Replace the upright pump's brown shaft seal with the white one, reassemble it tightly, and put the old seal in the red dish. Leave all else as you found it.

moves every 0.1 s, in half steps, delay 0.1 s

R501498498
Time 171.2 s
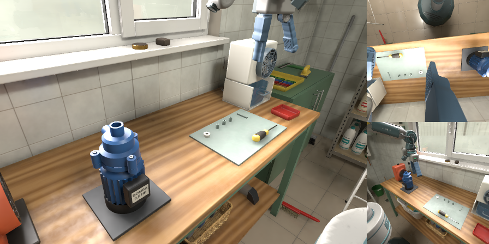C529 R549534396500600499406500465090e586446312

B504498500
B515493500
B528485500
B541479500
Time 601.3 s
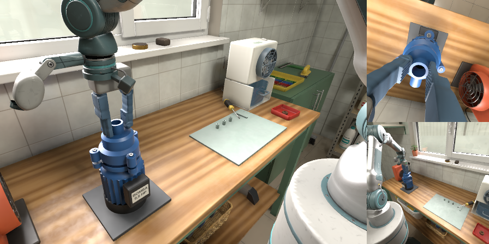C529 R457573361500600500426500432032e540463343

R504500499
R504498499
hold
hold
R504492499
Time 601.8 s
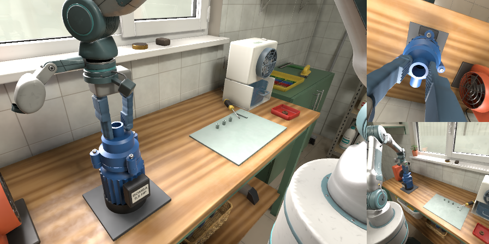C529 R457574361500600500426500432032e540464343

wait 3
R504498499500500500514
hold
hold
R502498499
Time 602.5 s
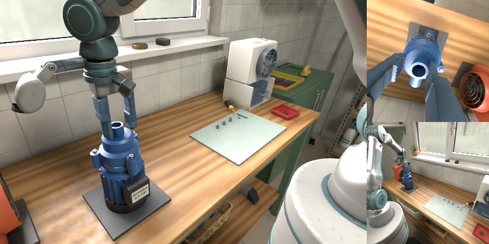C529 R457574361500600500426500432046e540464343

hold
hold
hold
R503492497
R503486497
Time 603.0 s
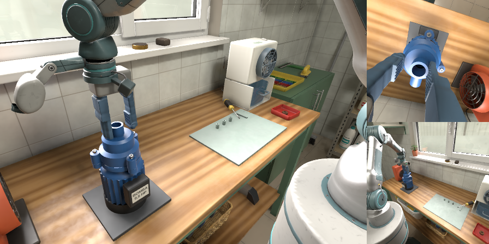C529 R457574361500600500426500432046e540464343

R504470501
R508456506502502501500
R519450523505508503500
R534452544506514505500
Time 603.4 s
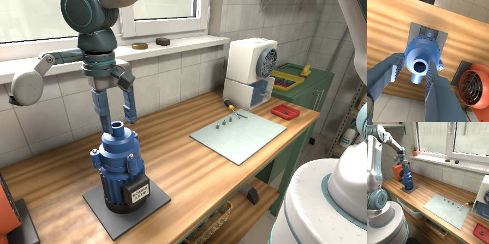C529 R457569361500600500426500433046e542462343

R554462576510518505500
R571472600512522505500
R568496595512524505500
R560504589512524505500
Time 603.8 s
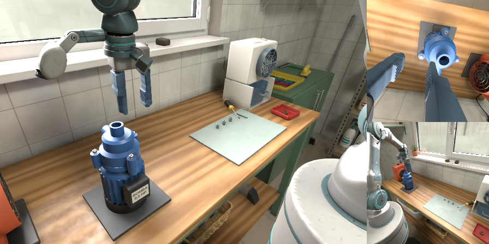C529 R466562375496600505418500442046e551457345

R562502590512524507500
R567500593512524507500
R568500595515526508500
R565500593514526506500
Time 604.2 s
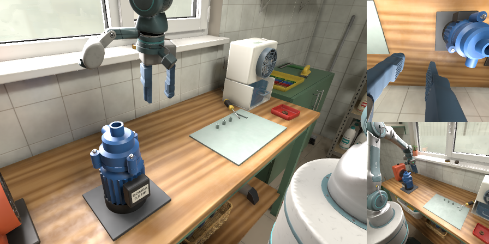C529 R479563394493599514410499457046e560453349

R565500593512524507500
R568502595512524507500
R568504595510520505500
R567506593509516503500
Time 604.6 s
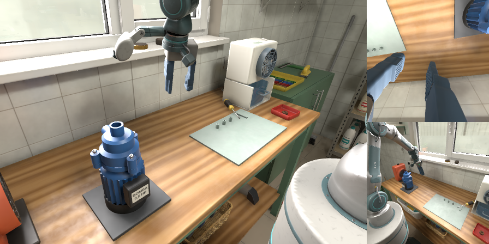C529 R492564414491597523404497474046e566452353

R565510593507510502500
R564514591
R566516591
R566518591
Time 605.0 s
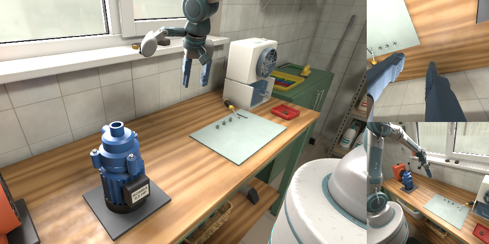C529 R505566433491596527402496481046e569452359

R566516589
R566516589502502499500
R566516591
R564520590
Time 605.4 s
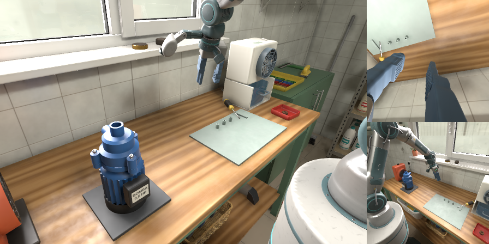C529 R518570452491596528402496482046e571455369

R564524590
R563528586
R562534584
R560540584
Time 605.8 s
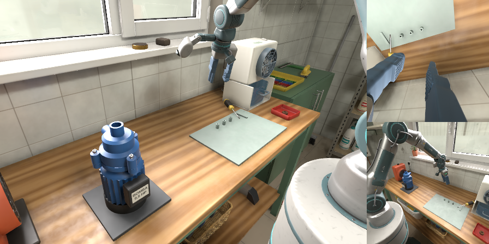C529 R533577473491596528402496482046e574463385

R560542584
R560542582
R559544581
R556550577
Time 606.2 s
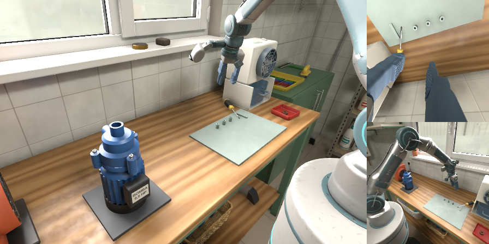C529 R544585489491596528402496482046e577470395

R553558574
R549564569
R542570558
R533572549
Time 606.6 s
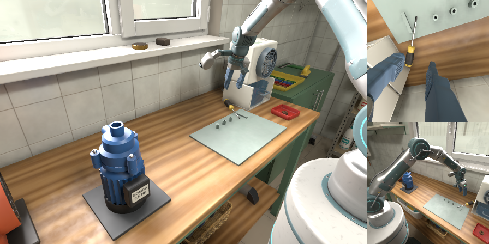C529 R556599506491596527402495482046e581486411

R522566531
R512554519
R504536507
R500520500
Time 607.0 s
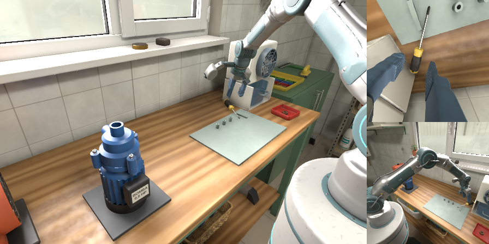C529 R560611513491596528402496482046e583495417

R499508496
hold
hold
hold
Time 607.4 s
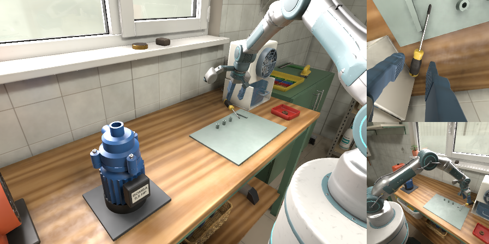C529 R561614513491595528402496482046e582497418

hold
hold
R497496497
R495496497
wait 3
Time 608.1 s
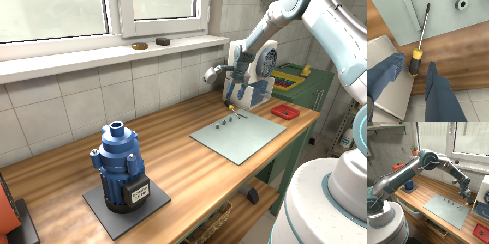C529 R560614513491595528402496482046e582497418

R502502499500500500491
R503508503
R507516508501502498500
R510524512
R508528514501502498500
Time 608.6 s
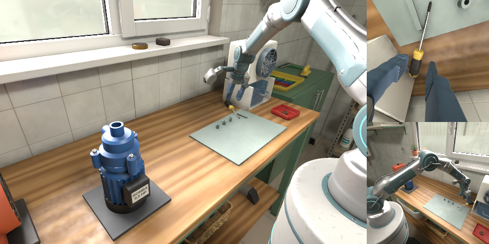C529 R561617514492596528402497483037e582500420

R509528516
R506526513500502500500
R503524510500502500500
R501516504
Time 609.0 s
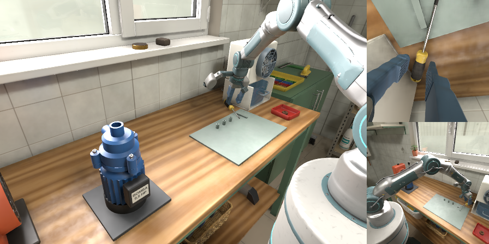C529 R562623518493596528401497484037e582507423

R500510500
R500502500
hold
hold
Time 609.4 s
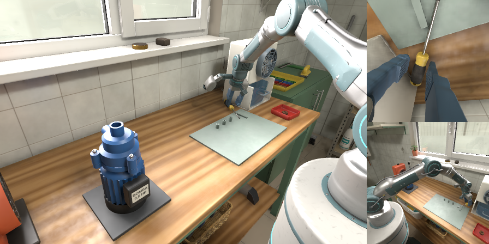C529 R562626519493596528401497484037e582508423

hold
R499498498
R498502501
R498506501
R498508501
